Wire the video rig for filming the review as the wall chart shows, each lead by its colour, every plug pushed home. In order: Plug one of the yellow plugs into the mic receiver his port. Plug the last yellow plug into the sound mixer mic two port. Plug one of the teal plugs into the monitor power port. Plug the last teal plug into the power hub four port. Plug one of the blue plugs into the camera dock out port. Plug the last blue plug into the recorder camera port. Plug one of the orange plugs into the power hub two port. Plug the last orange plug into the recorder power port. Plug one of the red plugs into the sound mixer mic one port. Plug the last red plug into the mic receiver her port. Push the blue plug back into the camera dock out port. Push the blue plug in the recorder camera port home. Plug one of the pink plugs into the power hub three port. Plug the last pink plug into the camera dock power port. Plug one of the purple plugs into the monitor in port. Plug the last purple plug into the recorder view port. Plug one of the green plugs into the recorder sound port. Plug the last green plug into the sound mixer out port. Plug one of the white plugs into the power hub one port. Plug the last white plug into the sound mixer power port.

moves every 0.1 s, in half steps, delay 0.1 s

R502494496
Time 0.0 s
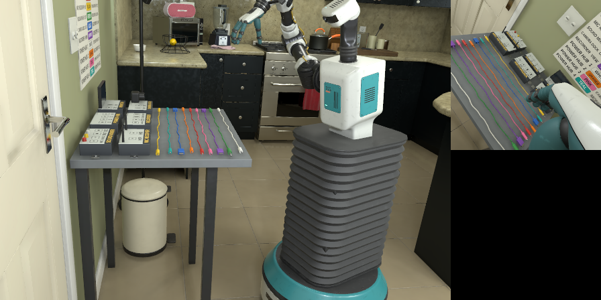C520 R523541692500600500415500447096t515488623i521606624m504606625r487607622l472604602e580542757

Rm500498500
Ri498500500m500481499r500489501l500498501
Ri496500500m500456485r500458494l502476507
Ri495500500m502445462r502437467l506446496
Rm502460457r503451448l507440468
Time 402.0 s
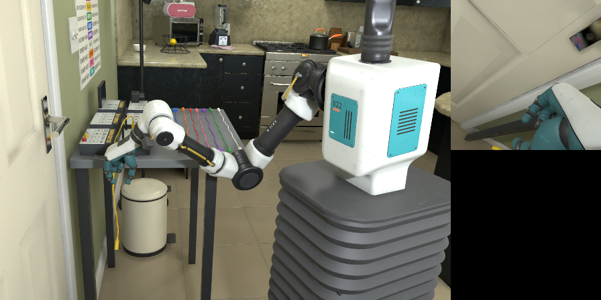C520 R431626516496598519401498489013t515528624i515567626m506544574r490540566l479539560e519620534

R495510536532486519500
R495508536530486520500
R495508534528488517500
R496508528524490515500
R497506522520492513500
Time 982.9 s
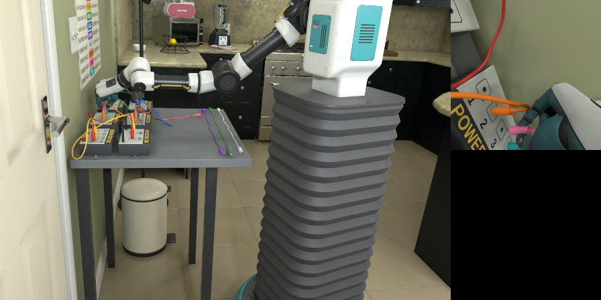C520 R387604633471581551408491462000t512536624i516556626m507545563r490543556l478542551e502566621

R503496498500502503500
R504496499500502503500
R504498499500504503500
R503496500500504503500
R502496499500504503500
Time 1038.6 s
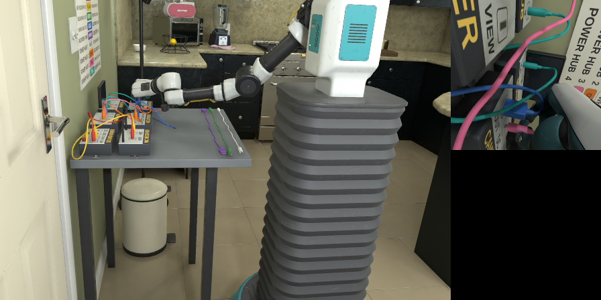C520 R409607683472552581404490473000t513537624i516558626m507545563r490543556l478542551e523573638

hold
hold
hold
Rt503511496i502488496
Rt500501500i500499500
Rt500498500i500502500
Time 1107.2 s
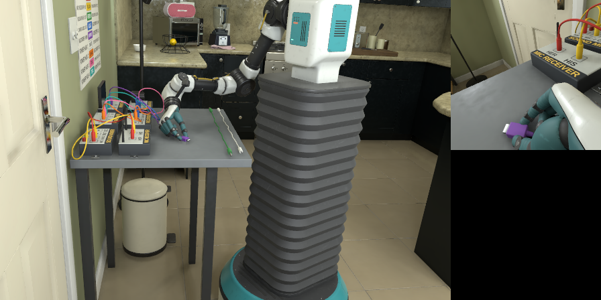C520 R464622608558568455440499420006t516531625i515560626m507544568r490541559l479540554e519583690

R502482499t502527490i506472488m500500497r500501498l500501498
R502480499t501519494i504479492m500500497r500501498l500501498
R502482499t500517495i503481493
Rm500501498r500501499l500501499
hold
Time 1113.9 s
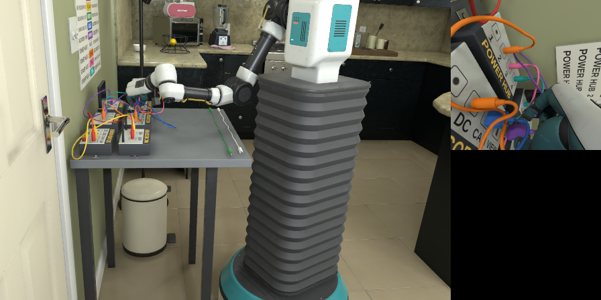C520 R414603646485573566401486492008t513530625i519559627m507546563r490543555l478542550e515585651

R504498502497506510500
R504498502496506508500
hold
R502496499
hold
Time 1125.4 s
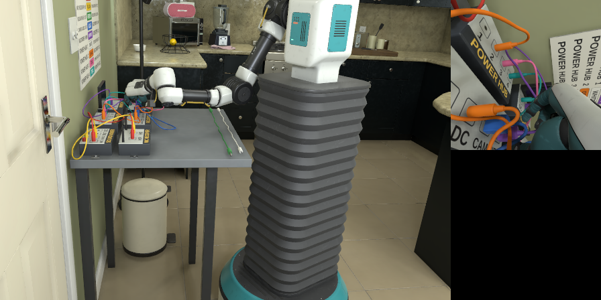C520 R414604647486574566402479502017t515524625i515569626m506544575r490540566l478539560e514585651

hold
hold
hold
Rt500507500i500494500
hold
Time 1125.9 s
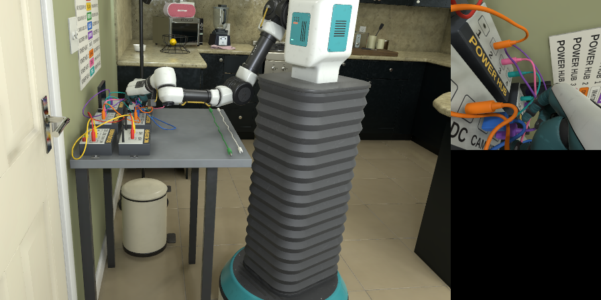C520 R414603648486574566402479502017t515524625i515569626m506544575r490540566l478539560e515585651

Rt500507500i500493500
Rt500506500i501493500
Rt500506500i501493500
Rt500501499i501493499
Rt500503499
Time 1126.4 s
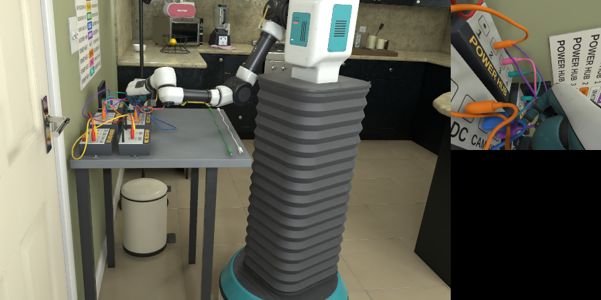C520 R414603648486573566402479502004t515533625i516558626m506543575r490540566l478539560e515585651

Rt501512497i501490497m500500499r500500499l501500499
Rt502521494i503483494m500500497r500500497l501500497
Rt503526490i504478489
Ri503480490m500500497r500500497l501500497
Ri503480490m500500497r500500497l501500498
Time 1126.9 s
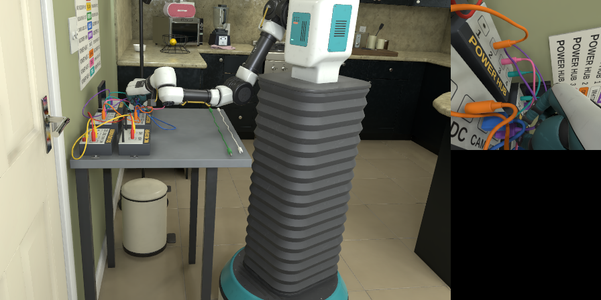C520 R414603648486574566402479502000t514538624i517553625m506544572r490540563l479539557e515585651

Rt504520492i503482492m500500497l500500498
Ri503483492m500500497r500500497l500500498
Rt504520492m500500497l500500498
Ri504482492m500500497r500501497l500501498
Rt504521492m500500497l500501498
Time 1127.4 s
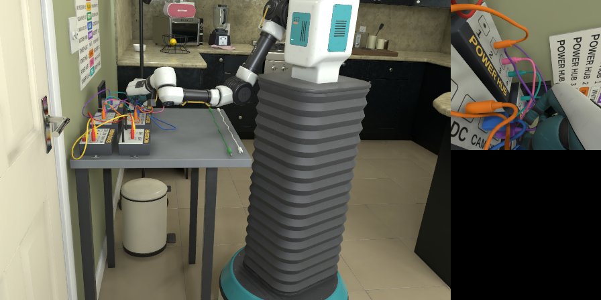C520 R414603648486574566402479502000t513538624i517552624m506544567r490540559l479539554e515585651

Rt504521491i504481491m500500497r500501498
Rt504522491m500500497r500501498l500501499
Ri504481491m500501498l500501499
hold
Rr500502499l500501499
R500500500
R500504500m500500499
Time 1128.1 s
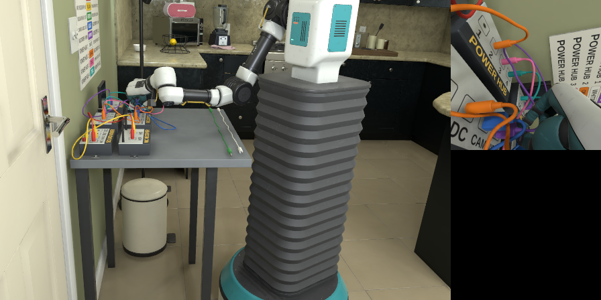C520 R414603648486574566402479502000t514542623i517548623m506545563r490542556l478541551e515585651

R502506499t504511496i502491496
R503506498t503498501i499504501m500498511r500497510l501497509
Rt505505499i501497499m500498509r500497509l501497508
Rt506514495i502488495m500500504r500499504l501499503
R502504499t506520492i503482492m500500497r500500497l501501498
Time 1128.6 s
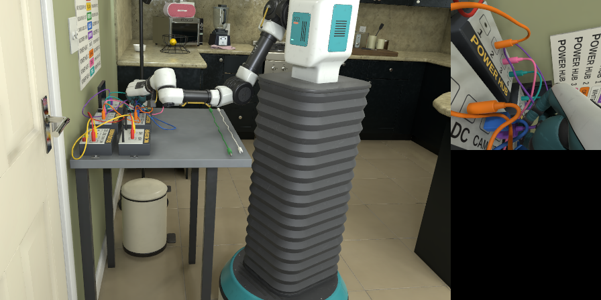C520 R414604648486573566402479502000t512541623i517551624m506543571r490540563l479539557e515585651

Ri502482491r500500497
R503506498m500500497r500500497l500500498
Rm500500497r500500497l500500498
R506508498m500500497l500500498
R506510498m500500497r499501498l500501498
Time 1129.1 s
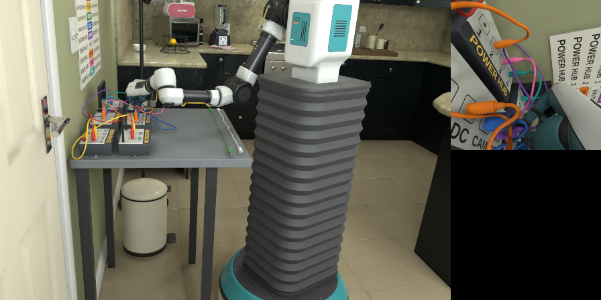C520 R414604648485573566402479502000t510544622i518549624m506544567r491540559l479540554e515585652

R508512497r499501498l500501498
R506514498m500501498
Rm500501498r500501499l500501499
Rl500501499
Rr500502499
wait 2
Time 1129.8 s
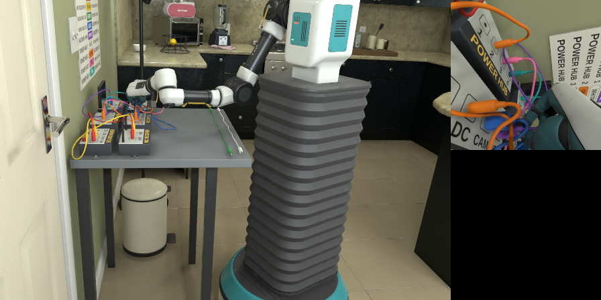C520 R414604648485573567402478502000t510544622i518549624m506545563r490543556l478542551e515585652

R505514496
R505518496
R505520496
hold
R505522496
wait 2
R505522496
R508524497
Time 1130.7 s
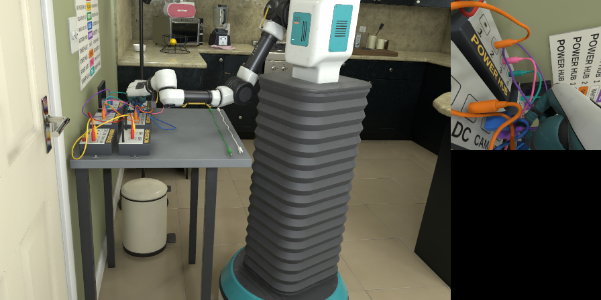C520 R414604648484573567403477502000t510545622i518549624m506545563r490543556l478542551e515585652

R508526497
R506528495
hold
hold
hold
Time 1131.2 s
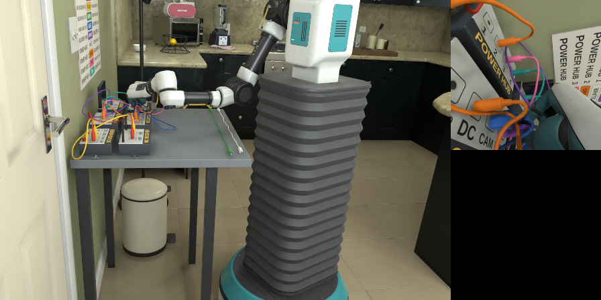C520 R414606649485573567403478502000t510545622i518550624m506545563r490543556l478542551e515585652

R506510495
R505506496
R502502499
R502498499
hold
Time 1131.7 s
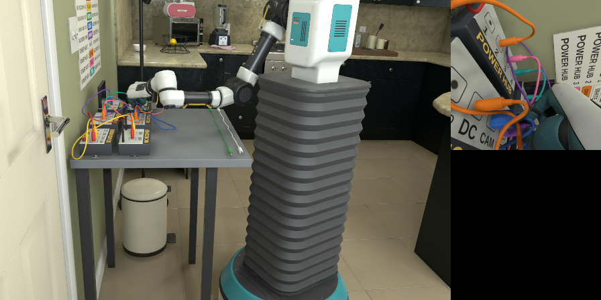C520 R414606649486573566402479502000t510545622i518549624m506545563r490543556l478542551e515585652

Rt507514494i502485492
R503498498t507515494i502484492
Rt508516493
Ri503484492
Rt508514494i502485493m500500501
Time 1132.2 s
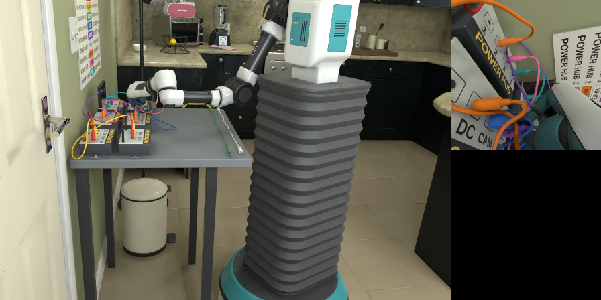C520 R414606649486573566402479502000t509545622i518548624m506545562r490543556l478542551e515585652

Rt507503499i500497498m500500503r500499502l500499501
Rt506487502i498513501m500499506r500498506l501498506
Rt506480503i498520502m500498509l501498505
Rt505482502i498519502m500499506r500499504
Rt504487501i498514501m500500504r500500502l500500502
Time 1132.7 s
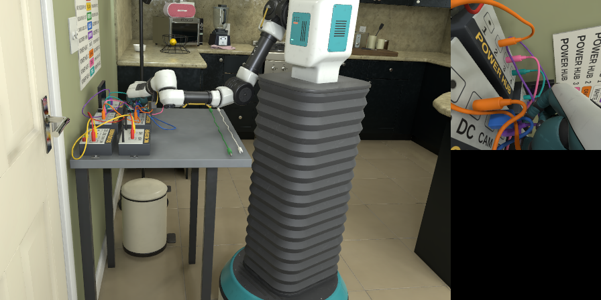C520 R415606648486574566402479502011t514528624i516565625m506543572r490541562l479540556e515585652

Rt501495500i498509500m500500505r500500502l500500502
Rt500499500r500500502
Rm499500504r500500502l500500502
Rr500500502
R503494498i499500500m499500501
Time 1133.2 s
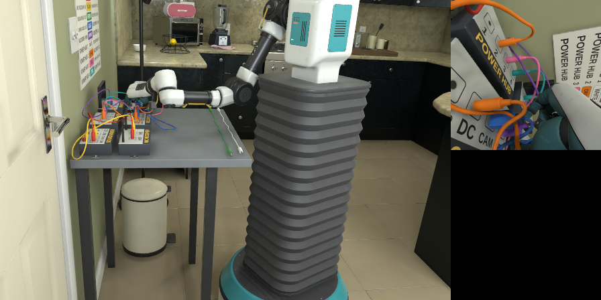C520 R415606648486574566402479502020t515524624i515574625m506544577r490541565l478540559e515585652

R504484489i500498500r500499501l501499501
R505474484m500500499
R506468481i500497500m500499499
R505472486i500497500m501500498
R504482492
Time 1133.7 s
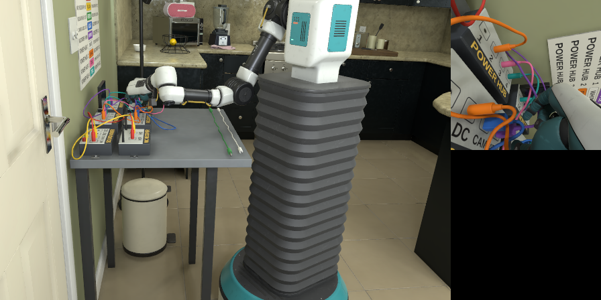C520 R415602646486574566402479502018t515524624i515571625m506543576r490540566l479539560e515585650

Ri500498500m500500499
Rm500500499
hold
hold
R503480498
R503458498
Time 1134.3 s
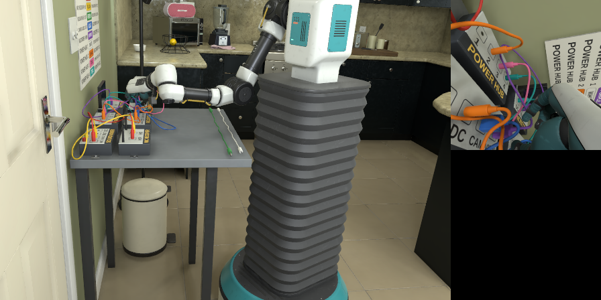C520 R415600645486574566402479502017t515524624i515569625m506543574r490540566l479539560e515585649

R502428499499498498500
R502408499499496496500i500501500
R503412498499490488500
R502436496500482480500
R502484496501478474500
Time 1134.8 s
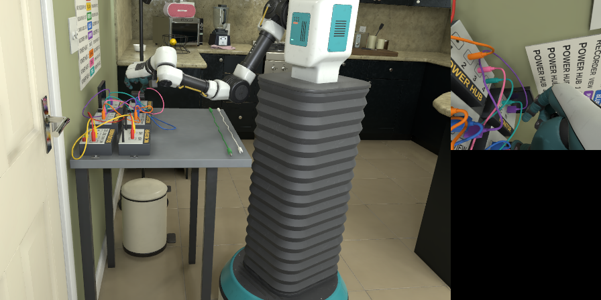C520 R415585645486575565402483499017t515524624i515569625m506543574r490540566l479539560e511582647

R502530496501478474500
R504564495498484481500
R503578498498492491500
R503574498
R504560499
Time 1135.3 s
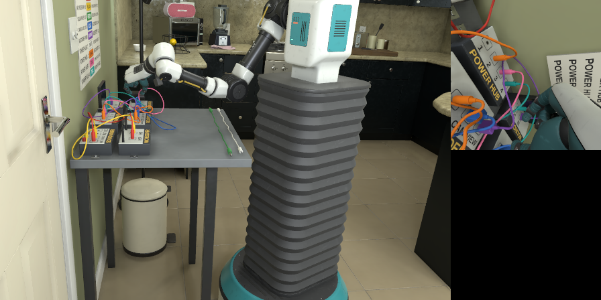C520 R415592644490577563401500484017t515524624i515569625m506543574r490540566l479539560e510582649

R503536498
R502514499
hold
R503498500
hold
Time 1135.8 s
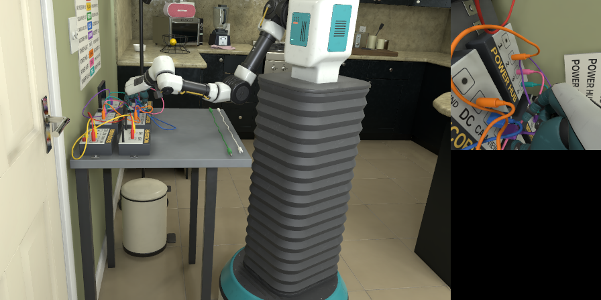C520 R415602643490577563401500484017t515524624i515569625m506543574r490540566l479539560e513584650

R503498500
R502504503
R500512507502498499500
R500516510
R500514510
R500510507
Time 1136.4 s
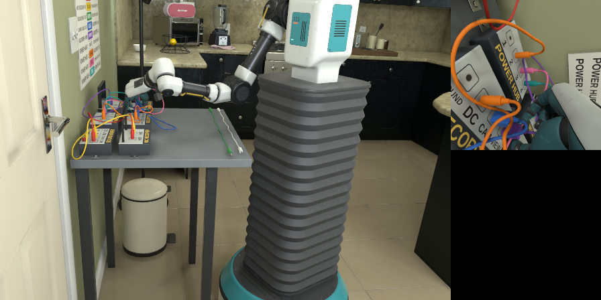C520 R415605645490577564401500483017t515524624i515569625m506543574r490540566l479539560e513584652

R500506507
R500506507
R502506506
R502502503
hold
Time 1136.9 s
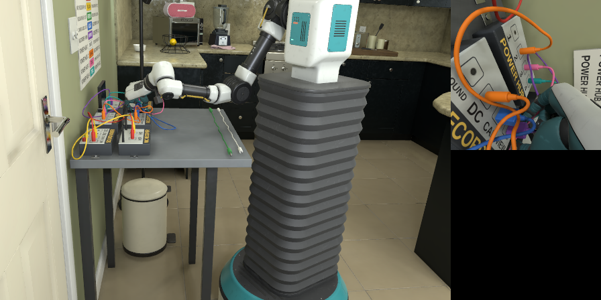C520 R414607647489577563401500483017t515524624i515569625m506543574r490540566l479539560e513585654

hold
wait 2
Rt500505500i500495500
hold
Ri500495500
Rt499504500i500495500
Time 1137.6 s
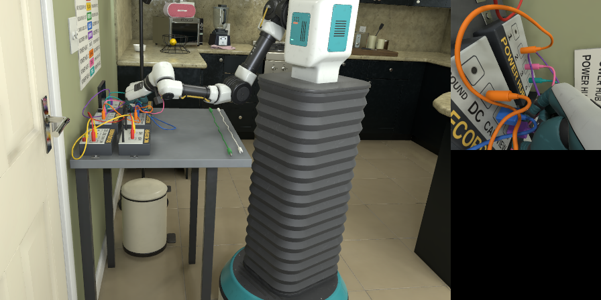C520 R414607647489577563401500483011t515528624i515565626m506543574r490540566l479539560e513585654

Rt499504500i500495500
Rt500504500i500499500
Rt501514496i502484495m500500499r500500499l500501499
Rt503528489i505470487m500500497r500500497l500500497
Rt505538481i508461479
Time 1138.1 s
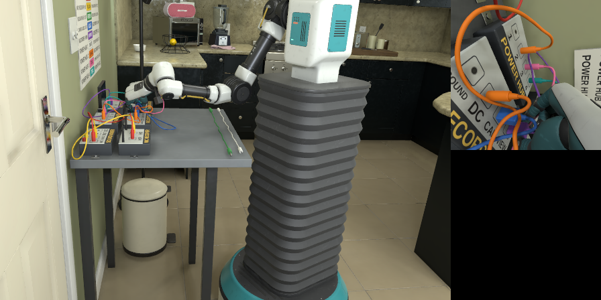C520 R414607647489577563401500483007t515531624i515562626m507543574r490540565l479539559e513585654

Rm500500497r500500497l501500497
Rm500500497r500500497l501501497
Rm500500497r500500497
Rt505537482i508461479m500500497r500500497l500500498
Rm500500497r500501497l500500498
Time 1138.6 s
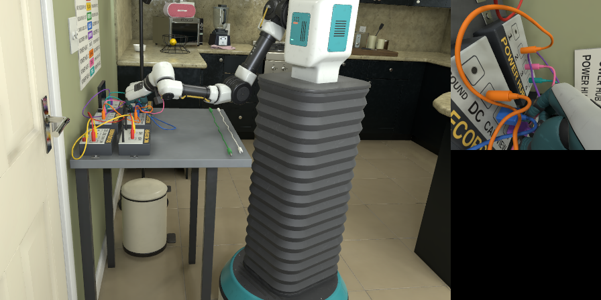C520 R414607647489577563401500483005t515533624i516562626m507544568r490540560l479540554e513585654

hold
Ri508460478m500500497r500501498l500501498
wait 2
Rt505537481m500501498r499501499l500501499
R503496500
R506496501
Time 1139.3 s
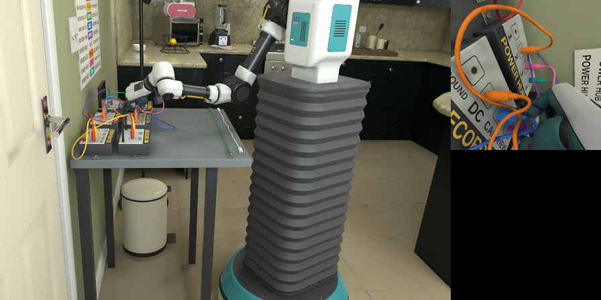C520 R414607647489577563401500483005t515533624i516562626m507544563r490542557l478541551e513585654

R507496502r500501499
R510500503
R511504502
R511508502
R511512502
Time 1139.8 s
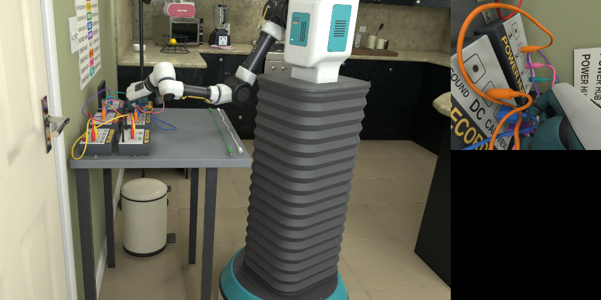C520 R415607647489576563401499483005t515534624i515563626m507545563r490542556l478541551e514585655

R511516502
R510520503
R510518503
hold
hold
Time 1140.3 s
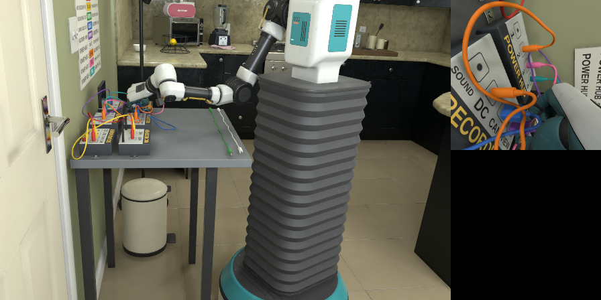C520 R416608647488576564401498483004t514535623i515564626m507545563r490542556l478541551e515586655

hold
R503506500
R499498498
R499496498
hold
hold
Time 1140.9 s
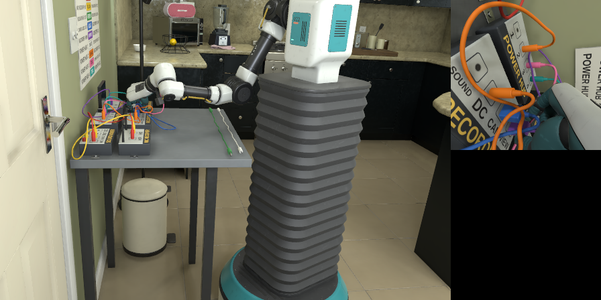C520 R415608647489577563401500483005t515535623i515564626m507545563r490542556l478541551e514585655

Rt504532485i507461481m500500501r500500501
Rt502518494i504476491m500498503r500500503l500500503
Rt501500500i501495498m500500506r500498508l501498507
Rt500494500i499502499m500499506r500499506l500499505
Rt500495500i499503499m499500505r500499503
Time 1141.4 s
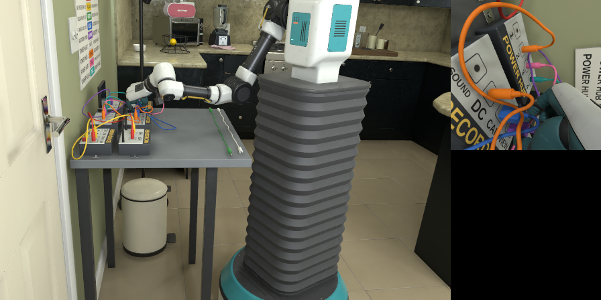C520 R415608647489577563401500483007t515532624i516564626m507544567r490541562l479540556e514585654

Rt500496501r500500502l500500502
Rm500500502r500500502
Rt501500500m500500502r500500502
R504488495t500501500m500500502r500500502l500500501
R504472485i500499500m500500502r500499501
R507454472m500500502l501499501
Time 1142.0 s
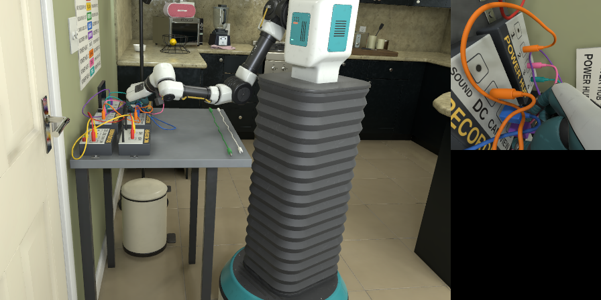C520 R415608647490577563401500483012t515528625i515566625m506543572r490541565l478540559e514585654

R509442463
R508428461
R507414467
R508398477
R509388486497500500500
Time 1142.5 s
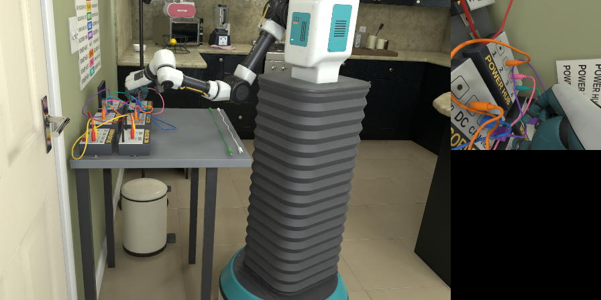C520 R417591639489577563401500483012t515528625i515566625m506543574r490540566l479539560e511581644

R518394491489500498500
R533414490476500495500
R546440488468500494500
R546462488468502494500
R539480488474502495500
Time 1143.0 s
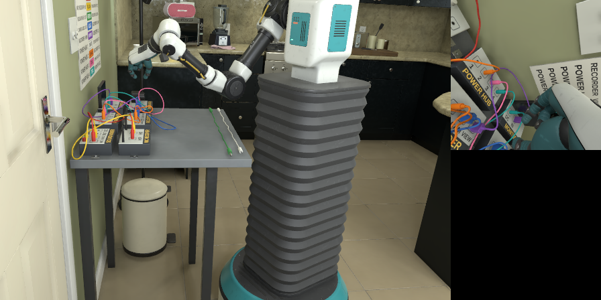C520 R422572636491585552401500483011t515528625i515566625m506543574r490540566l479539560e506578641

R530486490479500496500
R521490494486500498500
R510492497493500498500
hold
R503496498
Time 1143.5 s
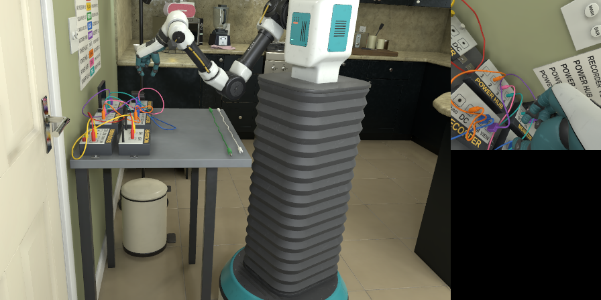C520 R428570633494592538401500483011t515528625i515566625m506543574r490540566l479539560e506578643

hold
hold
B498506500
R503496500 B496517500
B493530500
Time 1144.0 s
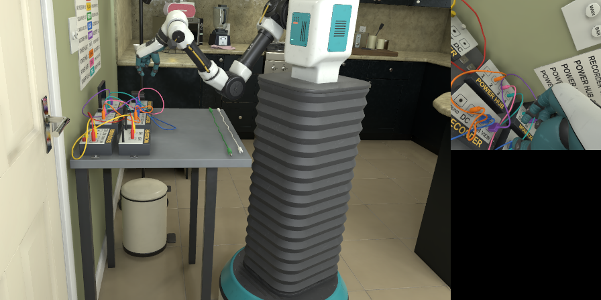C520 R428570633494592538401501483011t515528625i515566625m506543574r490540566l479539560e507578642

B491540501
B489548501
B488552500
B487553500
B488552501
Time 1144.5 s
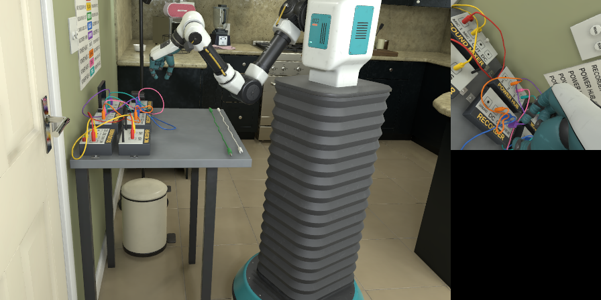C520 R446569617494592538401500483011t515528625i515566625m506543574r490540566l479539560e523578627

B489546501
B491538500
B493528500
B496515500
hold
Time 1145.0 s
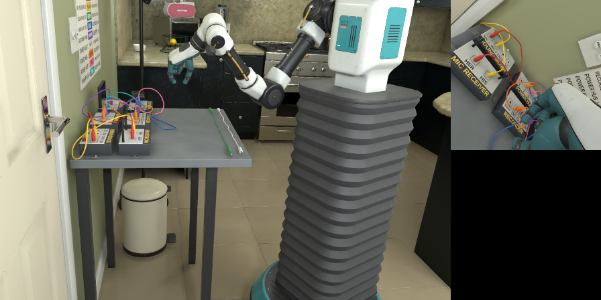C520 R463569603494592538401500483011t515528625i515566625m506543574r490540566l479539560e539578613

hold
hold
hold
hold
hold
